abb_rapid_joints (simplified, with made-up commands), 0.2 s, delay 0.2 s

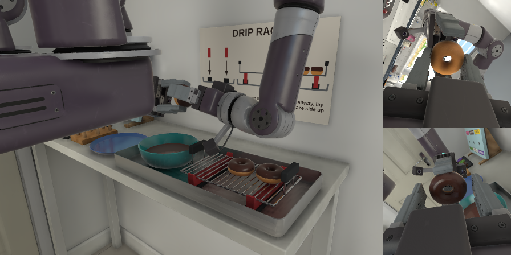R joints 18 70 13 113 -103 -91 10, 343 -53 186, 10 99 8, 90 -6 -42, 75. L joints -1 43 67 71 -88 -97 114, 342 -38 185, 1 -99 12, 42 11 90, 49. Torso joints 796. Base. Camera -111 -473 298, 71 64 -29, 66 -75 -4
T_ROB_R: MoveAbsJ [18.2,69.9,12.8,112.8,-103.1,-91.2,9.8], v10, fine, tool0;
T_ROB_R: g_MoveTo 75.5;
T_ROB_L: MoveAbsJ [-1.0,42.6,66.8,71.3,-88.3,-96.8,113.8], v10, fine, tool0;
T_ROB_L: g_MoveTo 49.5;
Set_torso [796.0];
Set_base [0.0,0.0,0.0];

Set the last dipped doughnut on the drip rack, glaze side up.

T_ROB_R: MoveAbsJ [17.3,69.9,13.0,112.8,-102.2,-91.4,9.6], v20, fine, tool0;
T_ROB_L: g_MoveTo 49.4;
